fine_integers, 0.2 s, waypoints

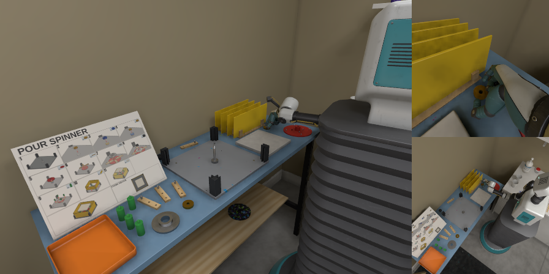R 524 -347 14, 46 19 -87, 39 -92 0, 31, tips 16 15 107, 16 78 108, 6 44 74, -10 40 66, -21 39 59. Base. Camera -27 832 573, 59 -68 -44, -77 -63 -5
52359,-34669,1406,-28813,-5861,-7746,3061,1616,1536,10734,1601,7827,10753,591,4368,7403,-994,4031,6603,-2137,3907,5939,0,0,0

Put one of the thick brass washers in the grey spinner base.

52408,-34770,-57,-28848,-5879,-7795,3056,1607,1517,10731,1618,7859,10788,593,4369,7414,-997,4033,6617,-2153,3943,5981,1,0,0
